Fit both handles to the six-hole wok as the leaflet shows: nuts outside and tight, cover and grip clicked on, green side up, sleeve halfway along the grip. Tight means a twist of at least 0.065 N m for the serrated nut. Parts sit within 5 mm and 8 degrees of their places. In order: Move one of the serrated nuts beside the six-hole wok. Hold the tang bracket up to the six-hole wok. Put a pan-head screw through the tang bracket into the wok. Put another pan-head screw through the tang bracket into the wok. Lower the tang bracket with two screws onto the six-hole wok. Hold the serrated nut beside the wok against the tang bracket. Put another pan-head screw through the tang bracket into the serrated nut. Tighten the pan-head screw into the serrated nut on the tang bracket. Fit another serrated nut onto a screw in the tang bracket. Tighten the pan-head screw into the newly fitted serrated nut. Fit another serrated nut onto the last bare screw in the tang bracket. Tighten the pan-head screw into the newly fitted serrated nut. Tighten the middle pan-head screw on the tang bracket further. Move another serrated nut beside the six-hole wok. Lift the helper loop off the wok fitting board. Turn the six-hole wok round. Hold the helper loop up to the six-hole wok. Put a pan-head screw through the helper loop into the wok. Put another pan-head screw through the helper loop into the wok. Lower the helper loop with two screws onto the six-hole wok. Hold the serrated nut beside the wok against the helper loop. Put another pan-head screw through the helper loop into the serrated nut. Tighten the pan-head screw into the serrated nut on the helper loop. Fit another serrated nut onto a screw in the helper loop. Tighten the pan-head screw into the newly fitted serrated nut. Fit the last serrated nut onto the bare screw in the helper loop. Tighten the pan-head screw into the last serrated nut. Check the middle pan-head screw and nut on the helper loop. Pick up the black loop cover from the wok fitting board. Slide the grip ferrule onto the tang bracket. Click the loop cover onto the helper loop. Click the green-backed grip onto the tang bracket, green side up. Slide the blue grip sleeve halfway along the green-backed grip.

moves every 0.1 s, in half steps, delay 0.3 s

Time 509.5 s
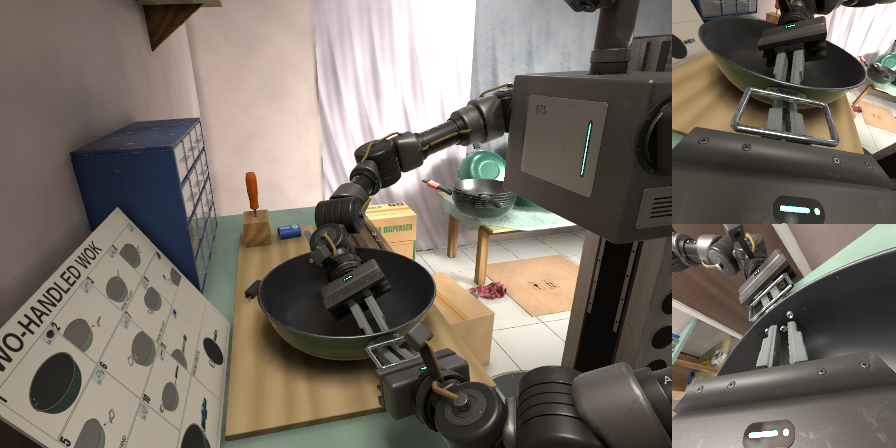C521 R513599384534532412409533477013e521558500 L514602381465524590593500536007e597548310

R502498499458464599500
R500500500458464601500
R500500500460464600500
R500500500460464600500
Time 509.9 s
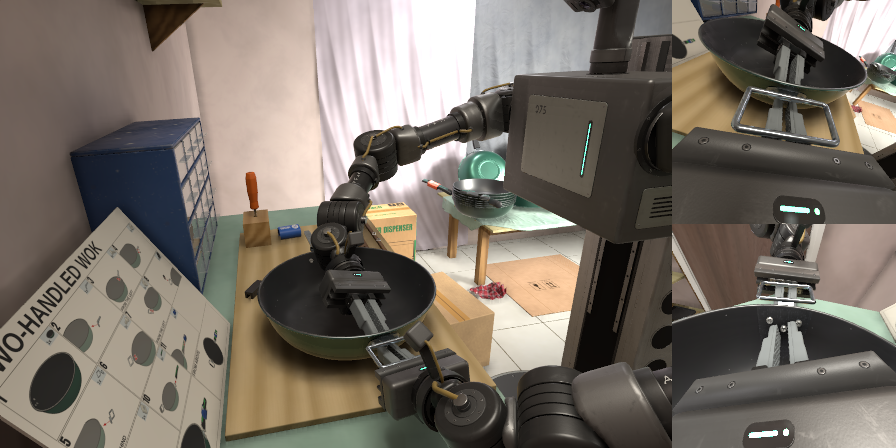C521 R513599384535532412420460454013e520553500 L514602381465524590593500536007e597548310

R500500500460466595500
R501500497472476564500
R504502494488490526500
hold
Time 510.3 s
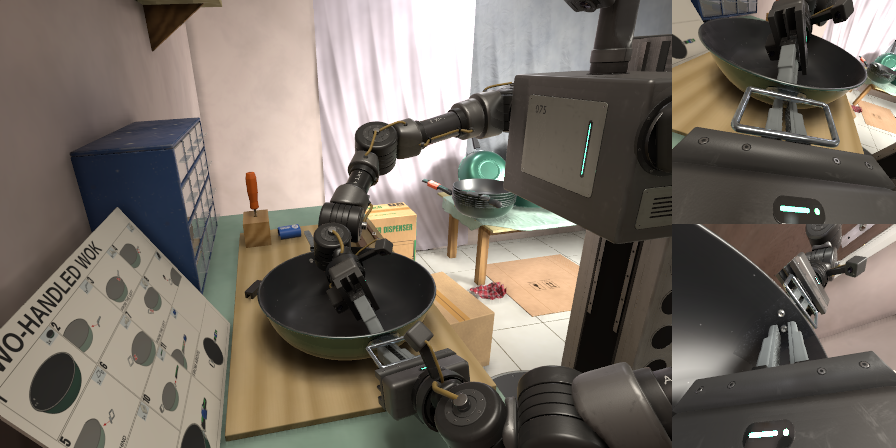C521 R513600384534532412481410460013e520548497 L514602381465524590593500536007e597548310

R502502499500500500500
hold
R502502499502500499487
hold
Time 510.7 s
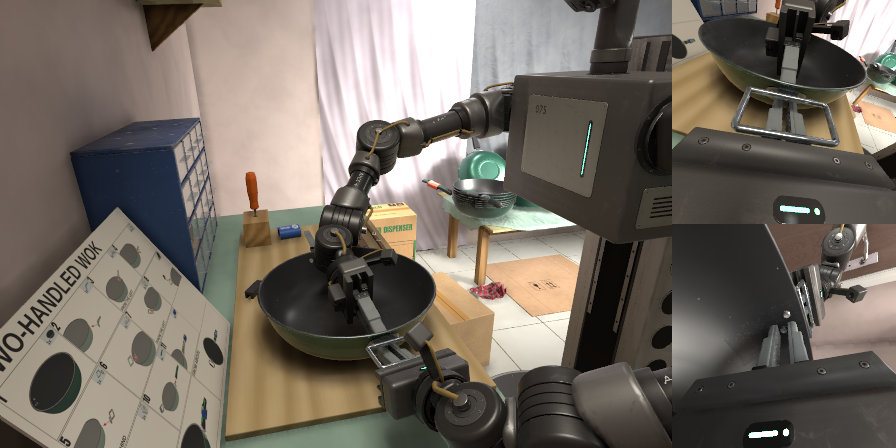C521 R513600383535531412502405467012e520547495 L514602381465524590593500536007e597548310

hold
hold
hold
hold
R500500500507506481500
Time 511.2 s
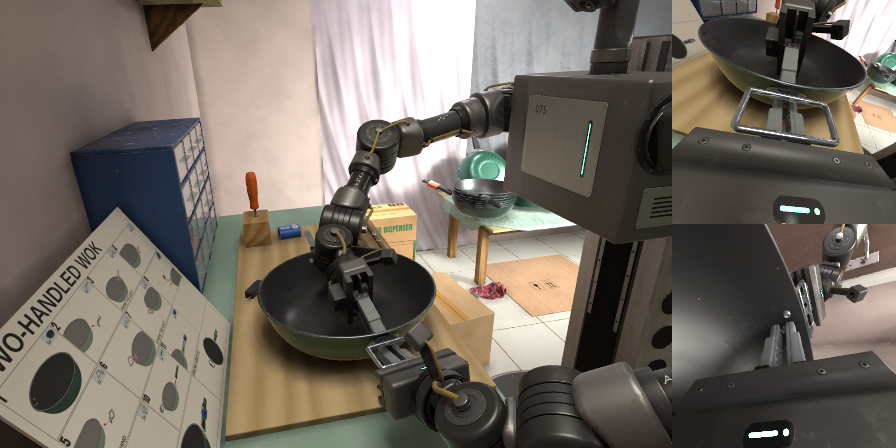C521 R513600383535532412502406467008e520547495 L514602381465524590593500536007e597548310

R500500500523520445500
R500500500536530415500
R502500499541536402500
R502500499540536400500
R500500500540538400500
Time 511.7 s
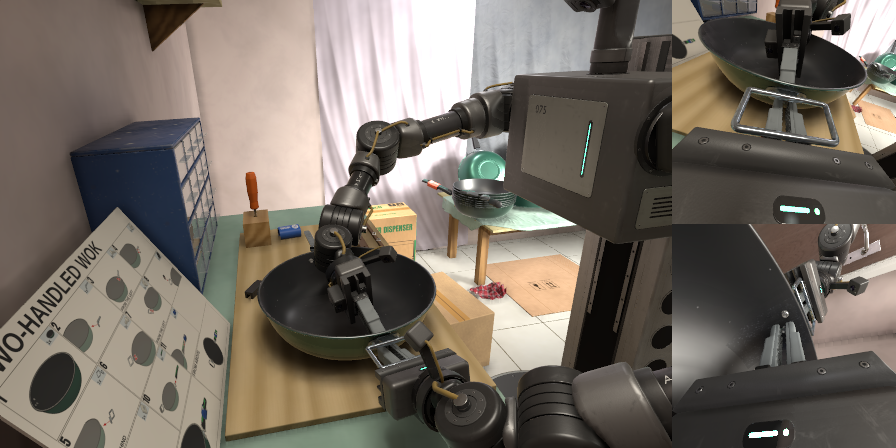C521 R513600383535532412485409461008e520548496 L514602381465524590593500536007e597548310

R499500498542536399500
R499500498540536400500
R499500498540536400500
R499500498541538402500
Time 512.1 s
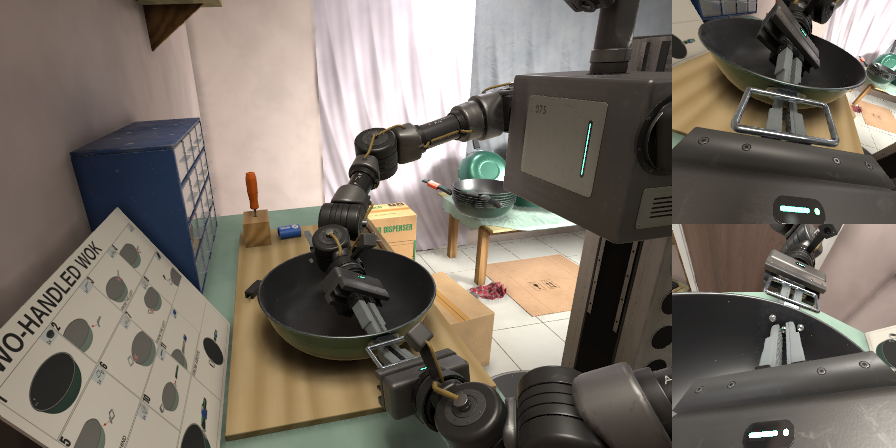C521 R513600383535532412423455454008e520552498 L514602381465524590593500536007e597548310

R499500498542538399500
R499500498542538399500
R499500498542536399500
R499500498542536401500
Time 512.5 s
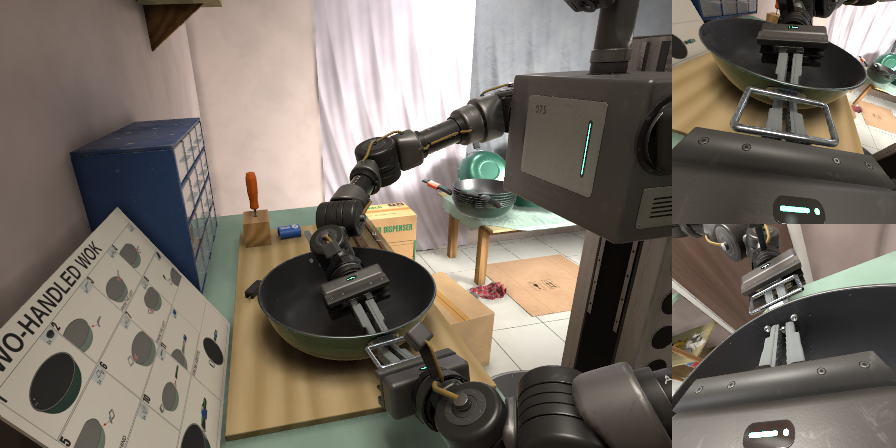C521 R513600383535532412408529474008e521557499 L514602380465524590593500536007e597548310

R499500498542538399500
R499500498541538402500
R499500498533530419500
R499502498517516455500
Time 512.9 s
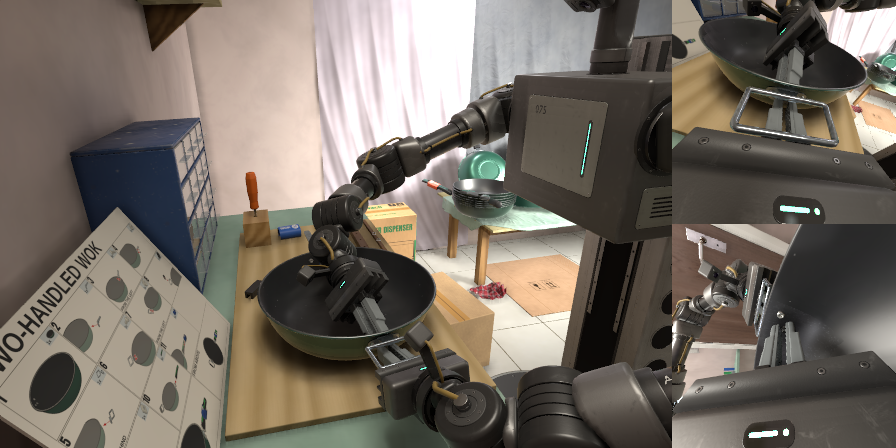C521 R513600383535532412449585511008e523562498 L514602380465524590593500536007e597548310

hold
R500502500502502499500
hold
hold
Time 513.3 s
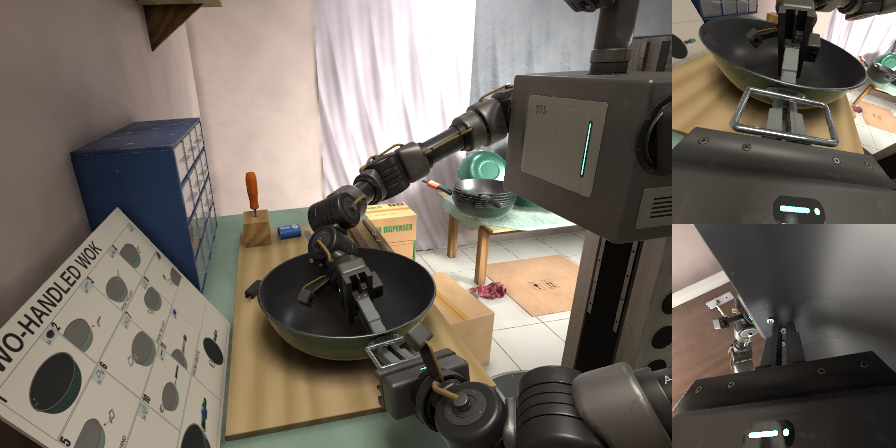C521 R513600383535531412504594535008e525566497 L514602381465524590593500536007e597548310

R499500498499500503510
R499500498499500503504
hold
R500504500
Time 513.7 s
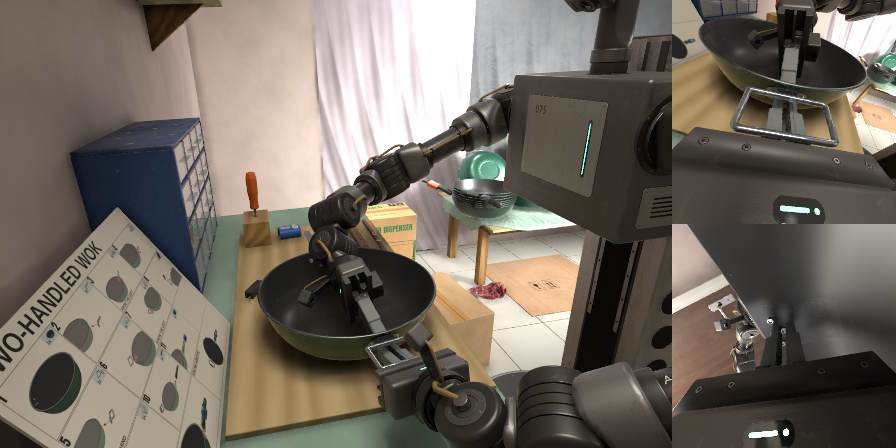C521 R513600383535532412506593536008e525566497 L514602381465524590593500536007e597548310

hold
R497502503
R496500506498498505500
R498498505486486537500
R499498503470474573500
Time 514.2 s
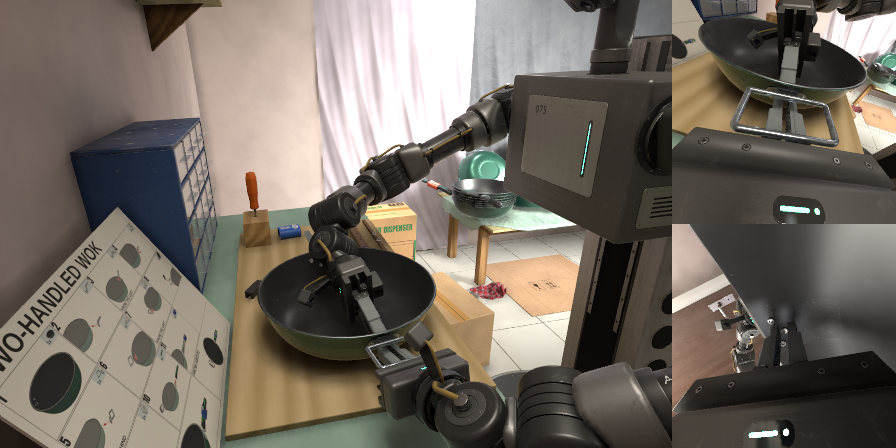C521 R513600383534531412505593535011e525566497 L514602381465524590593500536007e597548310

R498498501460466595500
R499500503459464598500
R501498502458462601500
R501500502458464601500
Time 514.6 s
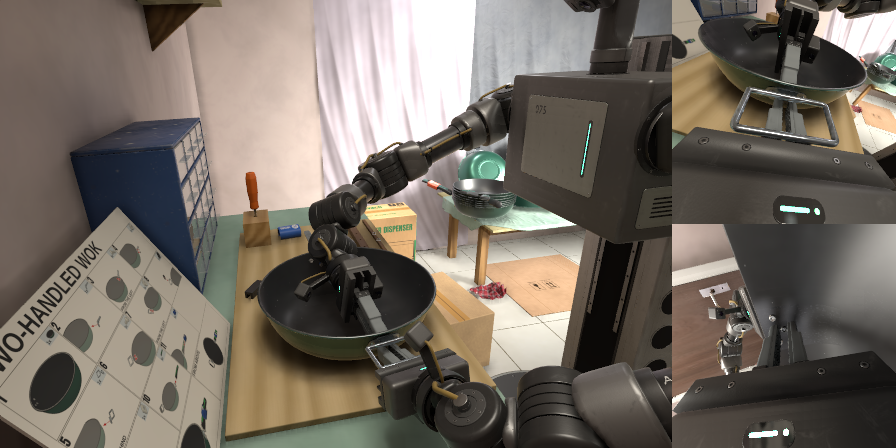C521 R513599384535532412488595530012e524564499 L514602381465524590593500536007e597548310

R500500500458464601500
R500500500458464599500
R500500500458464599500
R501498502459464598500
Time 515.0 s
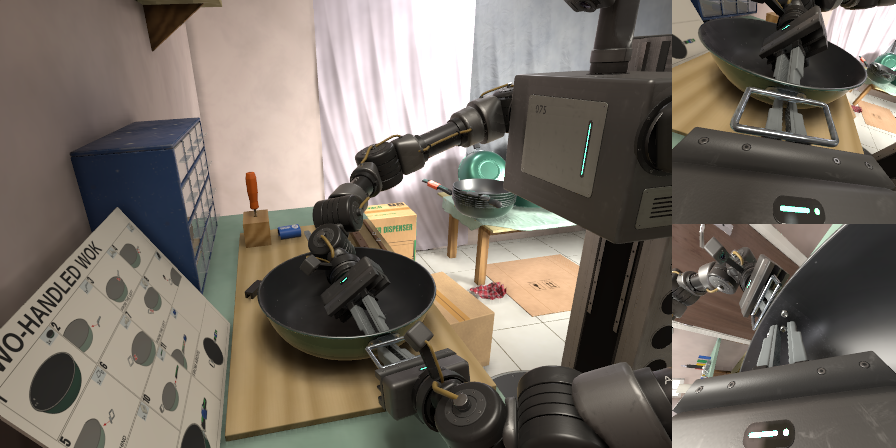C521 R513599384535532412425566494012e522559500 L514602381465524590593500536007e597548310

R501498502460464600500
R500498500458464601500
R500502500458464599500
R500500500458464599500
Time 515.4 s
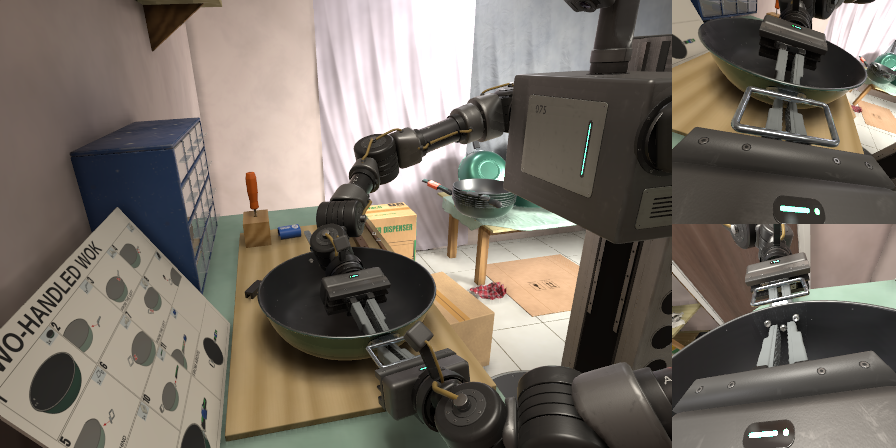C521 R513600384535532412409488460012e520554500 L514602381465524590593500536007e597548310

R500498500459464598500
R500500500462466595500
R501502497473476565500
R504502494
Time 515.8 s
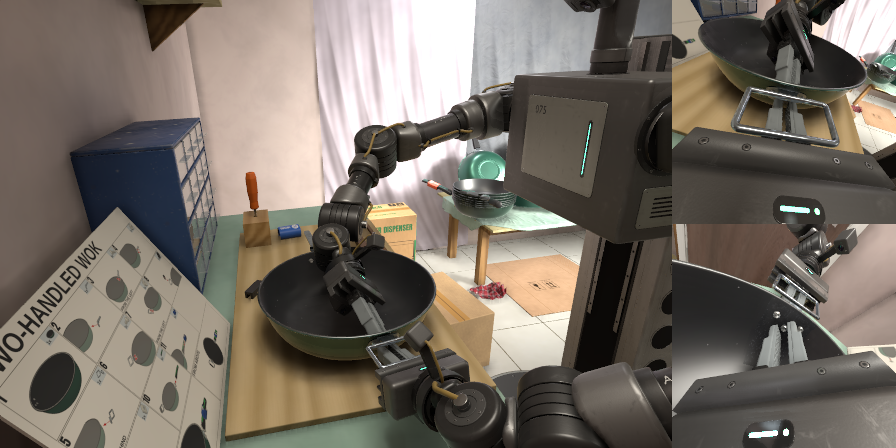C521 R513600384535531412455423455012e520550498 L514602381465524590593500536007e597548310

hold
R502500499500500500500
R500500500500500500488
hold
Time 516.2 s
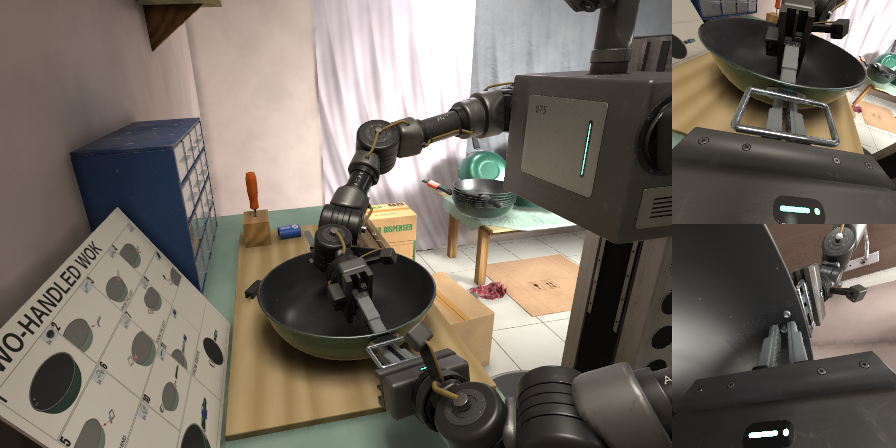C521 R513600383535532412502406467012e520547495 L514602381465524590593500536007e597548310

hold
hold
R502500499502502495500
R502500499514514465500
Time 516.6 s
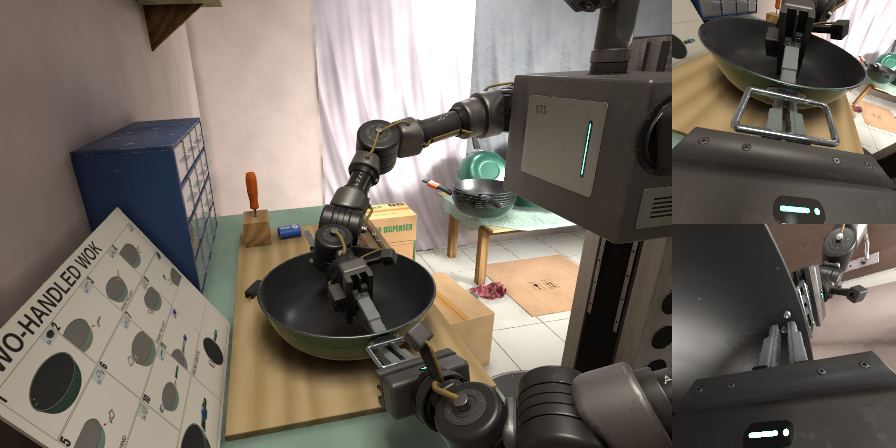C521 R513600383535532412502406467011e520547495 L514602381465524590593500536007e597548310

R502502499531526428500
R502500499540534405500
R502500499540536400500
R502500499540536400500
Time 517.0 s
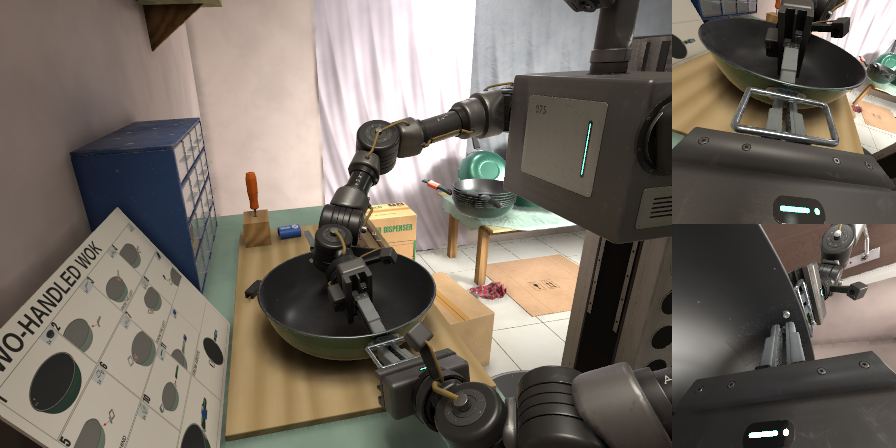C521 R513600383535532412493407464007e520547495 L514602381465524590593500536007e597548310

R499500498540536400500
R499500498540536400500
R501500497542536399500
R499500498542536401500
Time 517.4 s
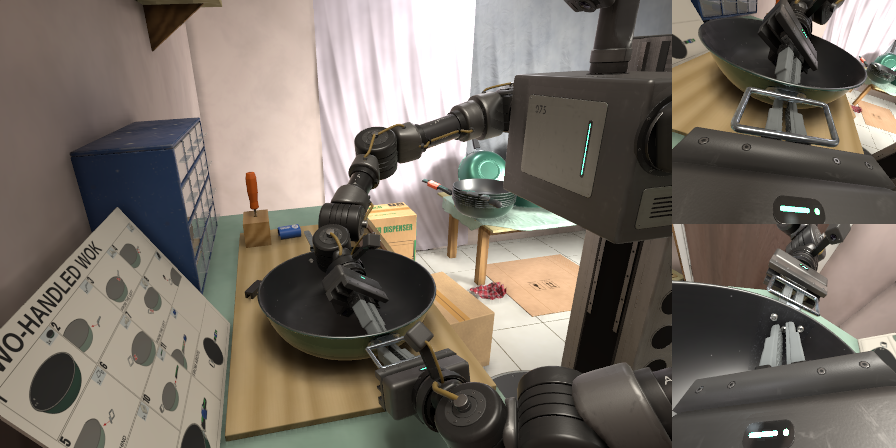C521 R513600383535532412429447453007e520552498 L514602380465524590593500536007e597548310

R499500498542538399500
R499500498540538400500
R500500500541536402500
R499500498542536399500
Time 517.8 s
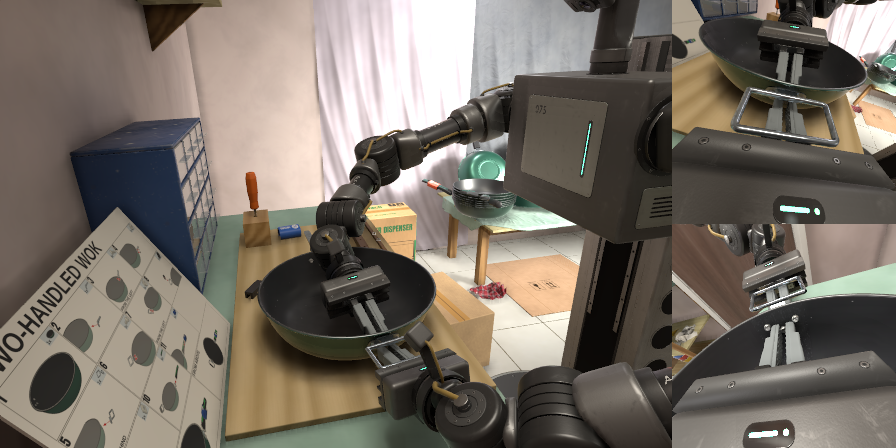C521 R513600383535532412407520470007e521556499 L514602380465524590593500536007e597548310

R499500498542536399500
R499500498541538402500
R499500498539536407500
R500500500526524437500
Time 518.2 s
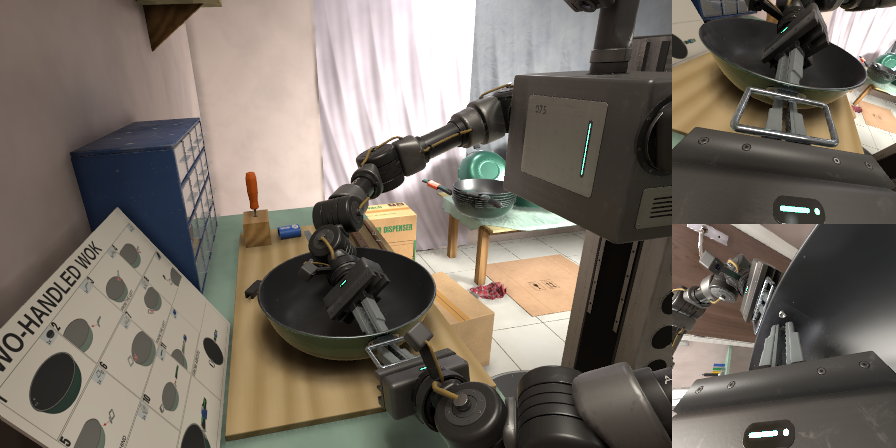C521 R513600383535532412434575501007e523562499 L514602380465524590593500536007e597548310

R499502498512510473500
hold
R499502498500500500500
hold
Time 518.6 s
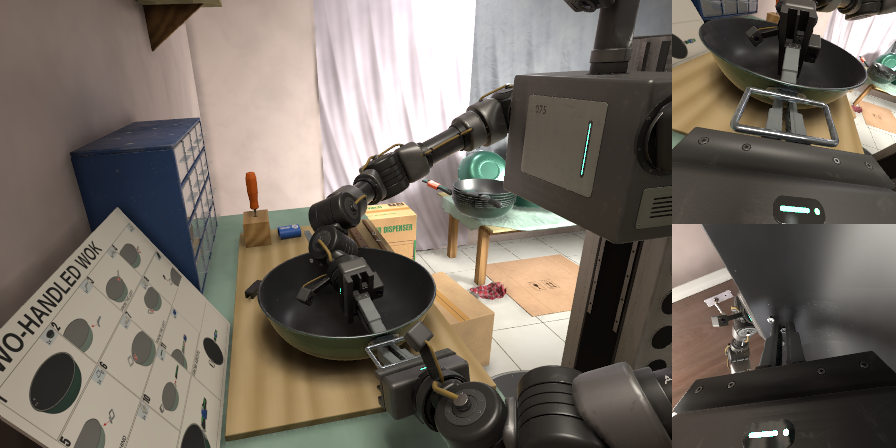C521 R513600383535532412502594535007e525566497 L514602380465524590593500536007e597548310

hold
R500500500500500500500
hold
hold
hold
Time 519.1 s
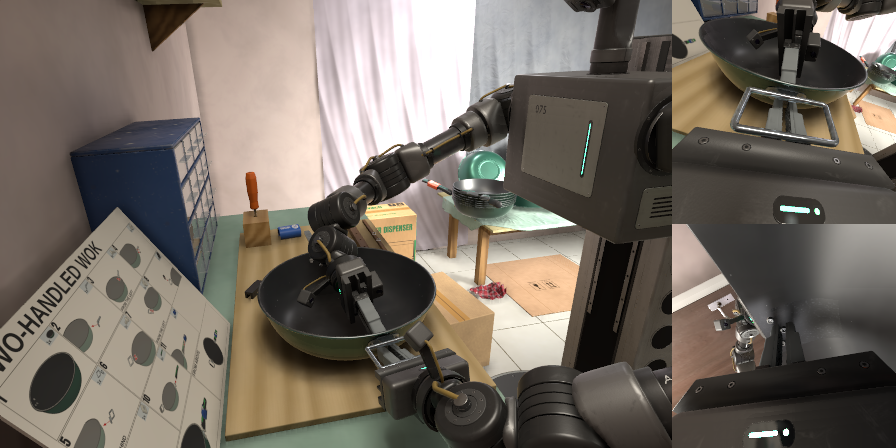C521 R513600383535532412505593536007e525566497 L514602380465524590593500536007e597548310

R500500500500500500510
R500500500500500500505
hold
hold
hold
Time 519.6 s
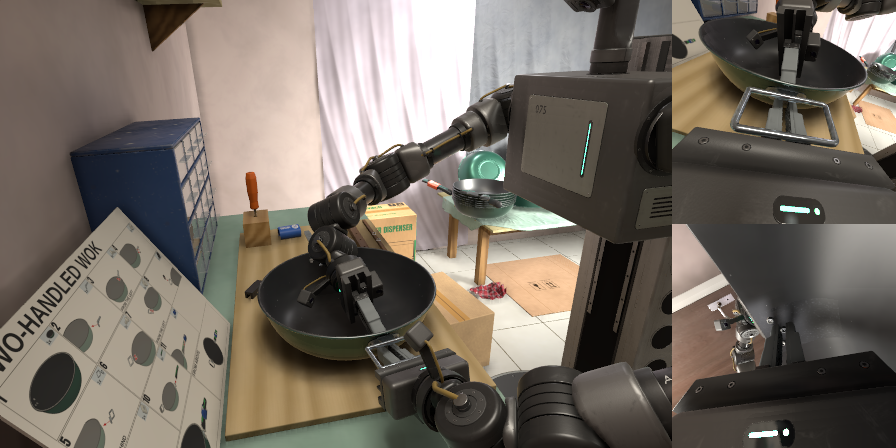C521 R513600383535532412506593536011e525566497 L514602380465524590593500536007e597548310

hold
hold
R497498503
R496498506495496513500
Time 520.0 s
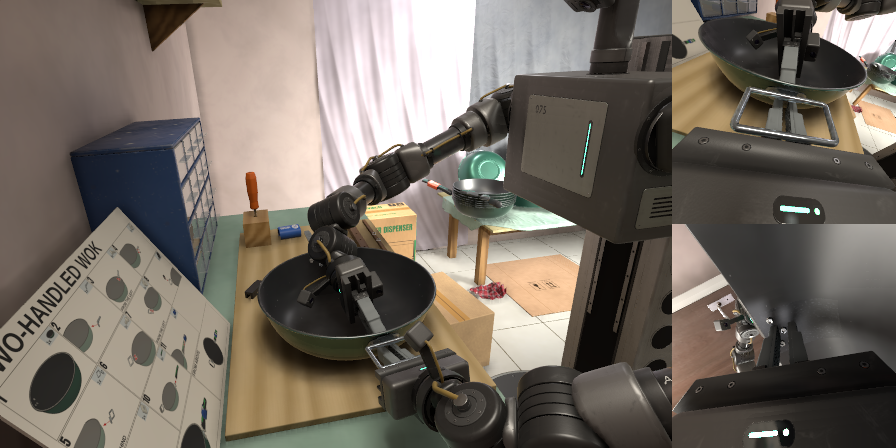C521 R513600383535532412505593536012e525566497 L514602381465524590593500536007e597548310

R498498505481484549500
R499500503467472581500
R501500502459464596500
R500500500458464599500
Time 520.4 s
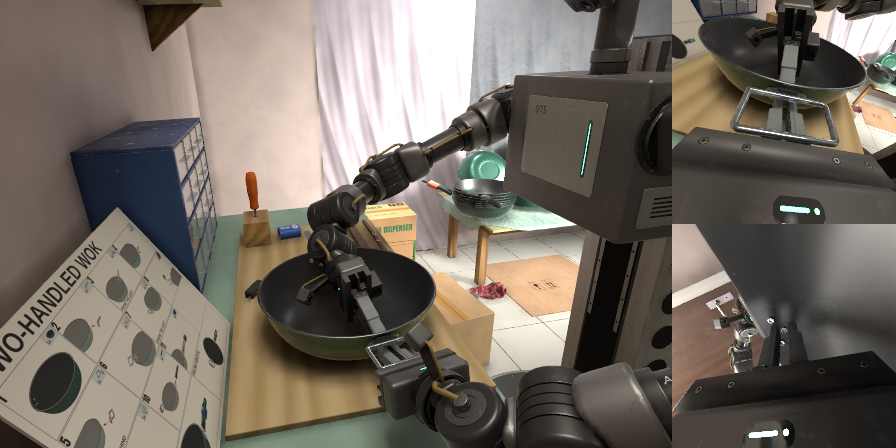C521 R513600384535532412498594534012e525565497 L514602381465524590593500536007e597548310

R500498500458464599500
R501500502460464600500
R501500502458464601500
R498500501458464599500
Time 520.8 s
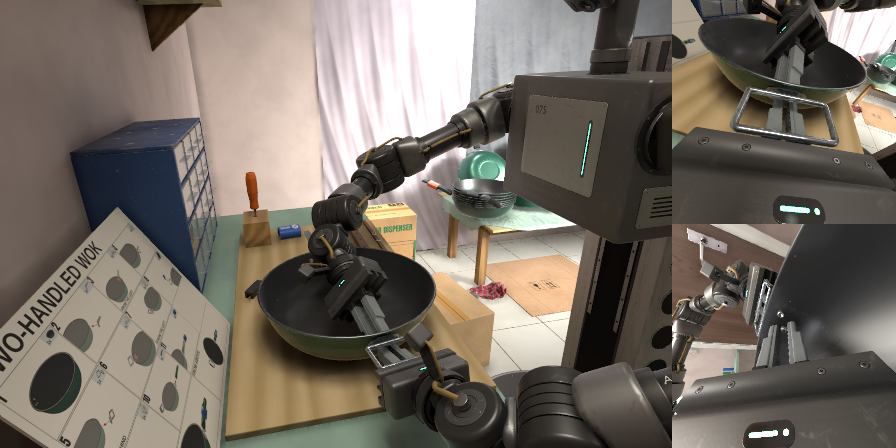C521 R513599384535532412434575501012e523562500 L514602381465524590593500536007e597548310

R498500501458464599500
R500498500459464598500
R501500502460464600500
R500500500458464601500
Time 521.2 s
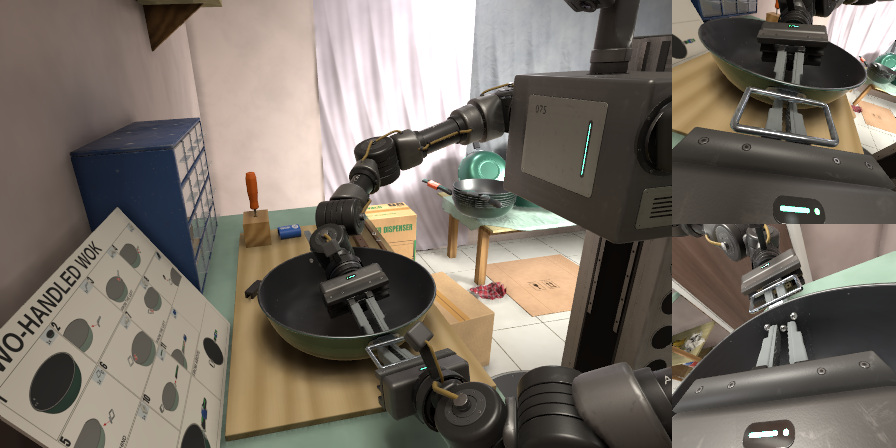C521 R513599384535531412406510466012e521557500 L514602381465524590593500536007e597548310

R500500500458464599500
R502500499459464598500
R500498500459464598500
R500498500463468587500
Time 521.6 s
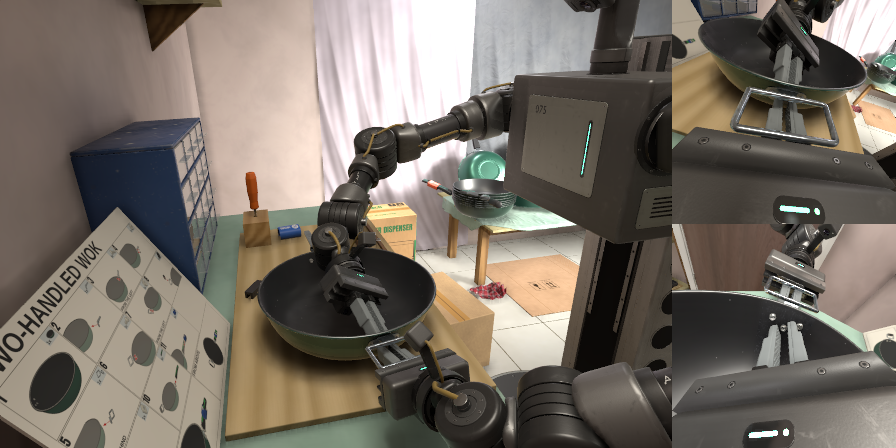C521 R513599384535532412430446453012e520551499 L514602381465524590593500536007e597548310

R503500497477480555500
R504504494
hold
hold
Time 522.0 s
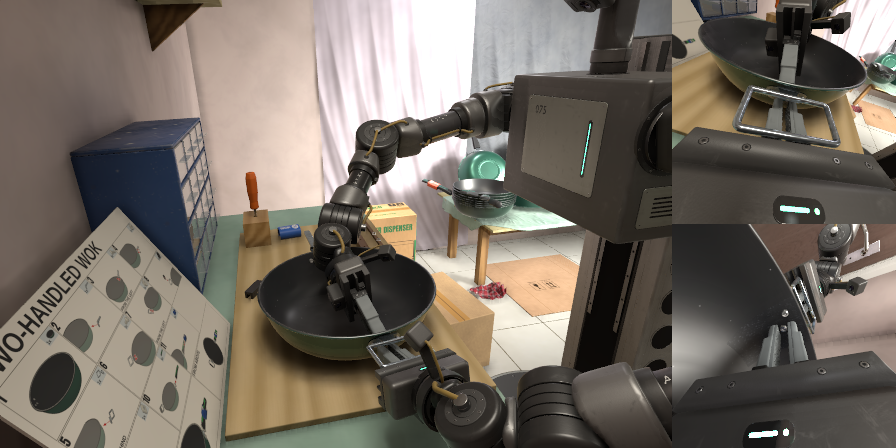C521 R513599384535532412499406466012e520547496 L514602381465524590593500536007e597548310

hold
R500502500500500500488
hold
hold
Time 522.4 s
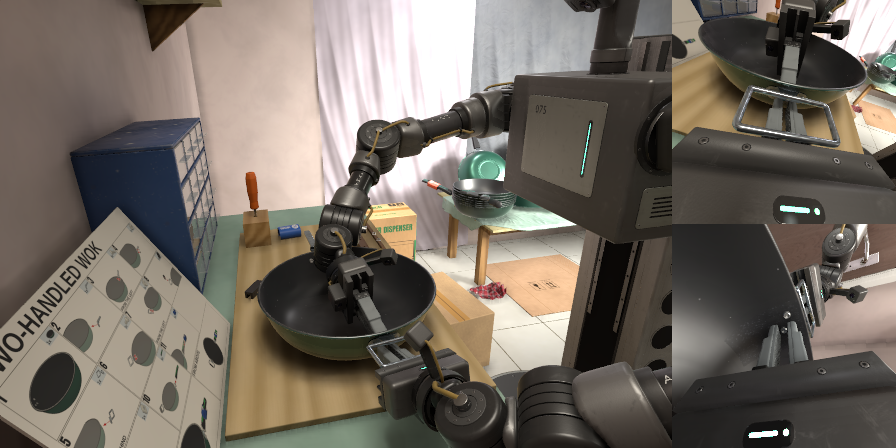C521 R513600383535532412502406467012e520547495 L514602381465524590593500536007e597548310

hold
R501500497501502497500
R501500497513512470500
R501500497529524434500
R500500500539532407500
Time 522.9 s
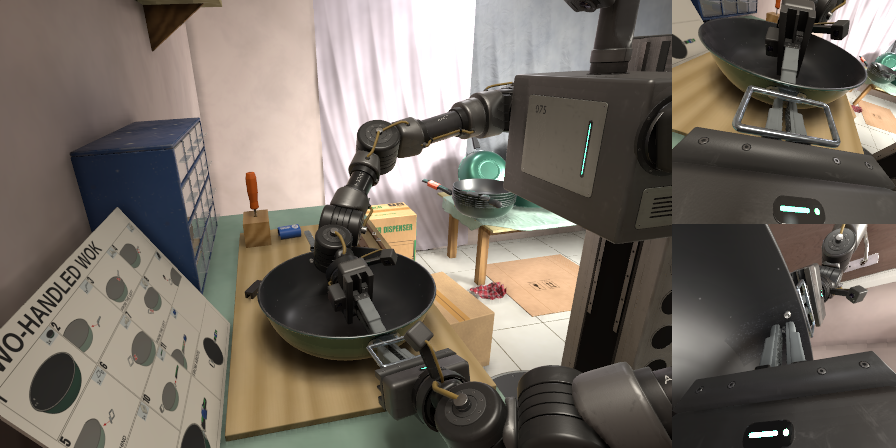C521 R513600383535531412503406467008e520547495 L514602381465524590593500536007e597548310

R502500499540536400500
R500500500540538400500
R502500499542538399500
R500500500542536399500
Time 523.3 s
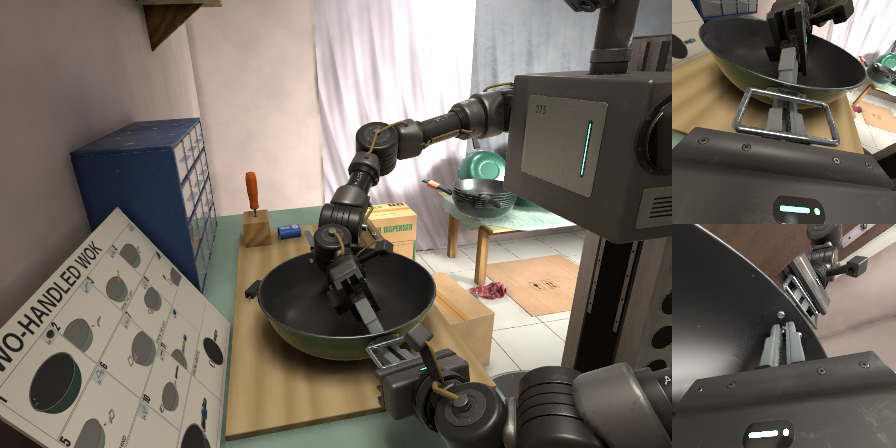C521 R513600383535532412463419455007e520549496 L514602380465524590593500536007e597548310

R500500500542536399500
R499500498541536402500
R499500498541536402500
R500500500542538399500 L501500502
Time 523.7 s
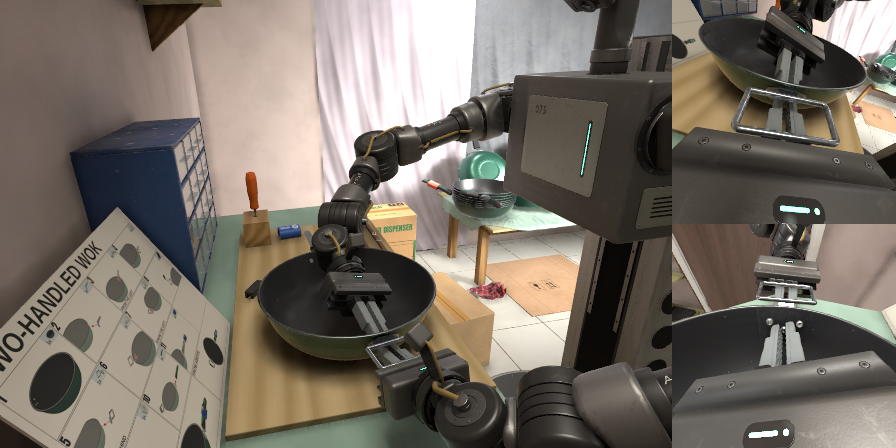C521 R513600383535532412412479458007e521554499 L514602380465524590593500536007e597548310

R502500499542538399500 L501500502500500500500
R500500500542538399500
R499500498540536400500
R499500498541536402500
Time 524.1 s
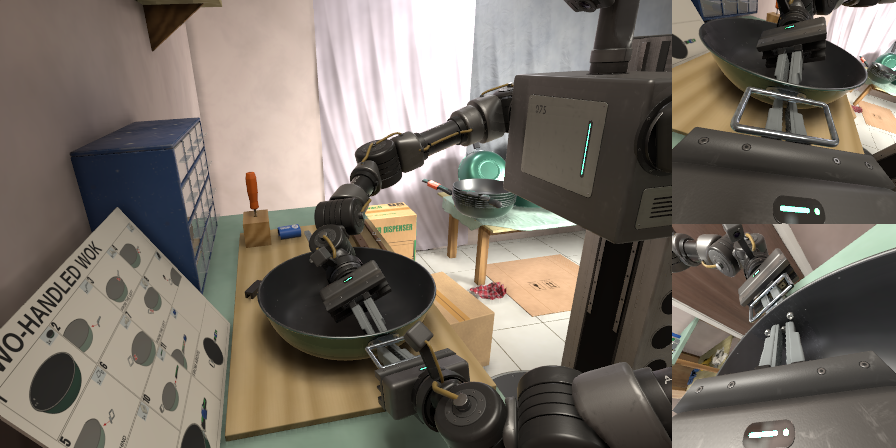C521 R513600383535532412415551485007e522559499 L514602380465524590593500536007e597548310

R499500498541536402500
R500502500529526429500
R500502500514512467500
hold
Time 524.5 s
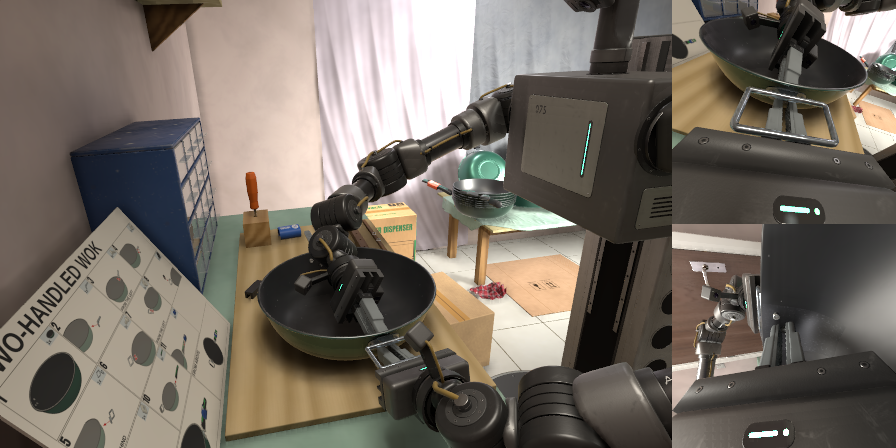C521 R513600383535532412471593522007e524564498 L514602380464524590593500537007e597548310

hold
R500500500500500500510
R500500500500500500505
hold
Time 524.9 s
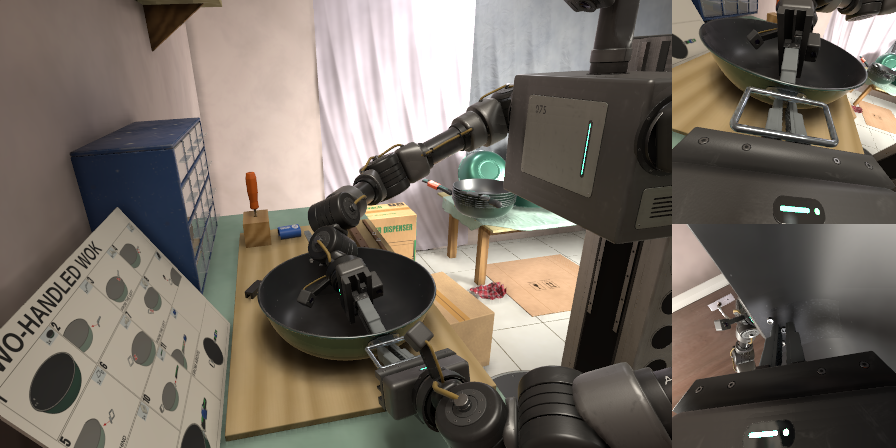C521 R513600383535532412505593535007e525566497 L514602380465524590593500537007e597548310

hold
R501500497499500503500
hold
R500498500
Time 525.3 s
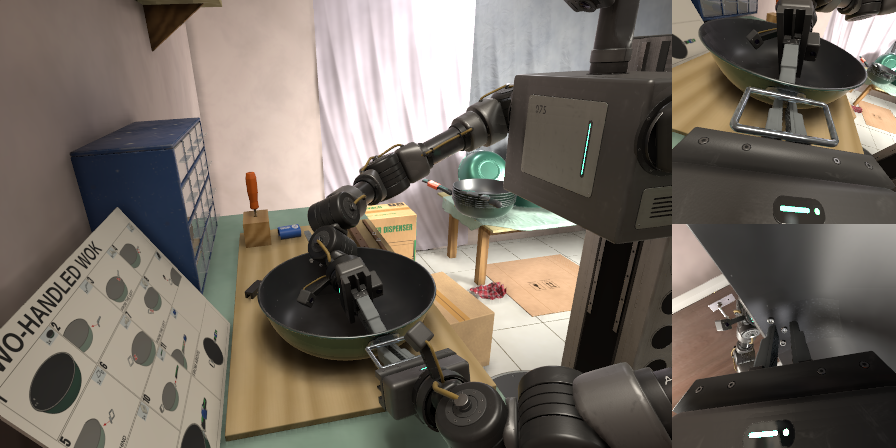C521 R513600383535532412506593536015e525566497 L514602381465524590593500536007e597548310

R499498503
R498498505495496513500
R498498505480482547500
R497498503467470581500
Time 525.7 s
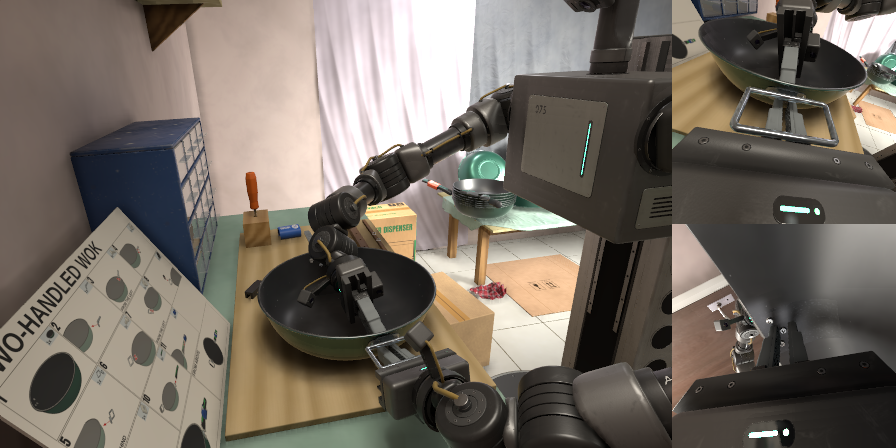C521 R513600383535532412505593536013e525566497 L514602381465524590593500536007e597548310

R498498501459466598500
R500500500458464599500
R501500502459464598500
R500500500460464600500
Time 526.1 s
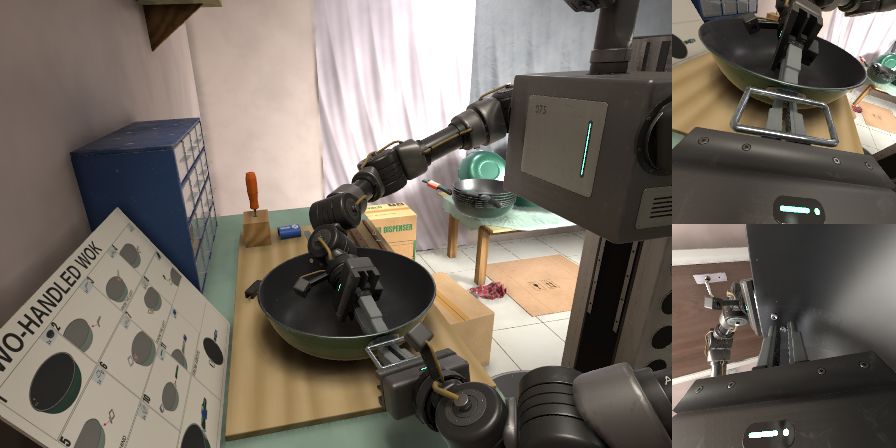C521 R513600384535532412464591519012e524564499 L514602381465524590593500536007e597548310

R500500500459464598500
R500500500458464599500
R501500502458464599500
R501498502458464599500
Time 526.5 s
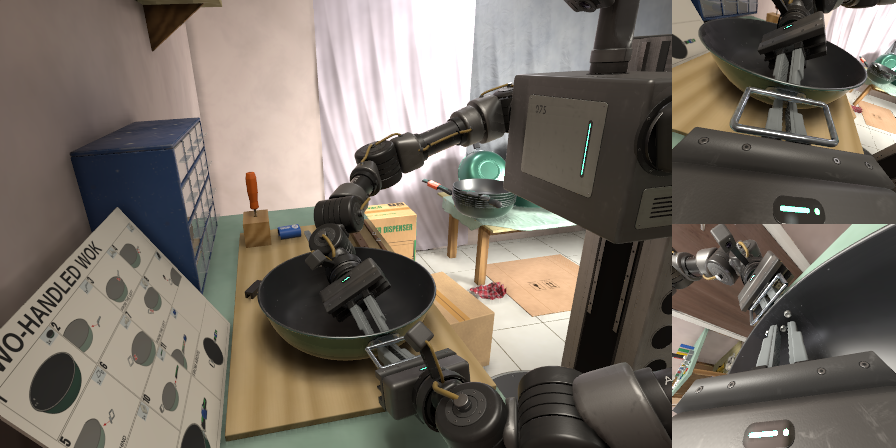C521 R513599384535532412413546482012e522559500 L514602381465524590593500536007e597548310

R500498500459464598500
R500500500460464600500
R500500500458464601500
R500500500458464601500
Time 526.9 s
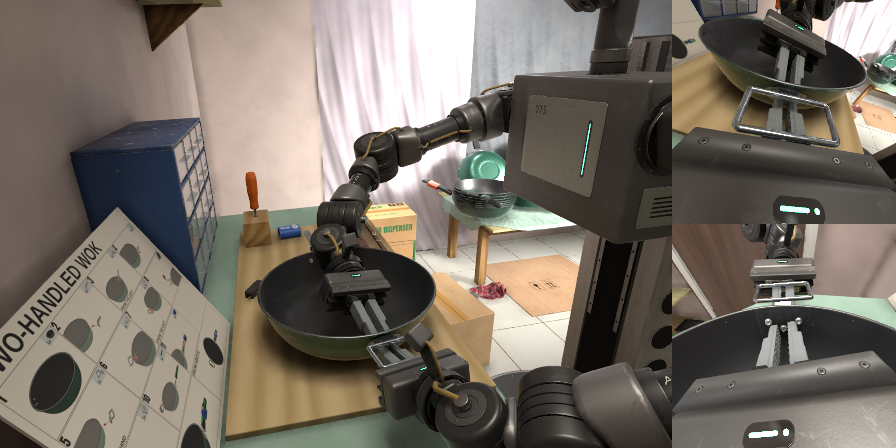C521 R513599384535531412414472456012e520554500 L514602381465524590593500536007e597548310

R500500500458464599500
R500500500463468587500
R503500497478480552500
R504502494
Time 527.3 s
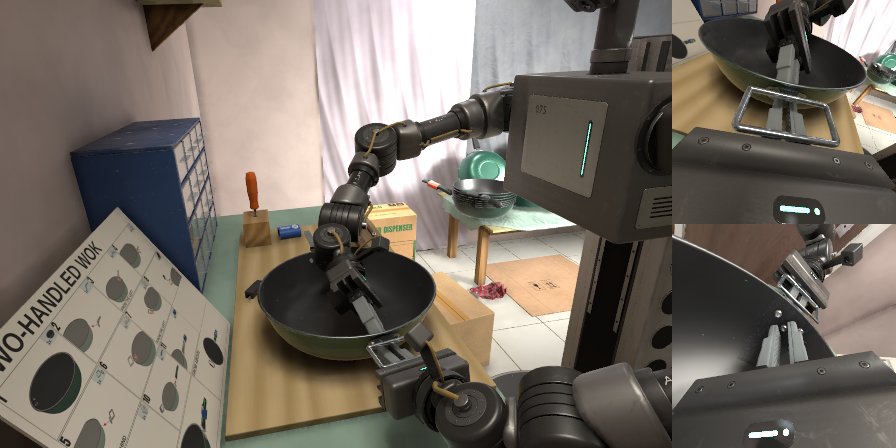C521 R513599384535532412468416457012e520549497 L514602381465524590593500536007e597548310

R503502497499500503500
hold
hold
R502502499501500497488
